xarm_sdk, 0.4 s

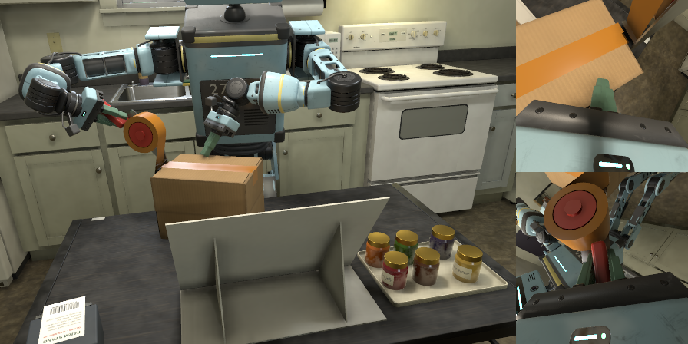R 347 -349 1068, -48 74 -47, -21 -62 -76, 22. L 357 -112 959, 34 -53 -78, -85 -53 -1, 0. Base. Camera 1488 -23 1362, -92 5 -39, 7 100 -3
right.set_servo_cartesian([346.8, -349.3, 1068.5, -121.9, 26.9, 17.6])
right.set_gripper_position(169)
left.set_servo_cartesian([357.2, -111.8, 959.0, -179.6, -39.1, -58.0])
left.set_gripper_position(0)
base.move(0.0, 0.0, 0.0)

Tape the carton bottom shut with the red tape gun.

right.set_servo_cartesian([349.7, -342.5, 1054.9, -122.2, 27.1, 17.4])
right.set_gripper_position(0)
left.set_servo_cartesian([357.4, -112.8, 950.6, -179.9, -38.3, -57.9])
base.move(0.0, 0.1, 0.0)
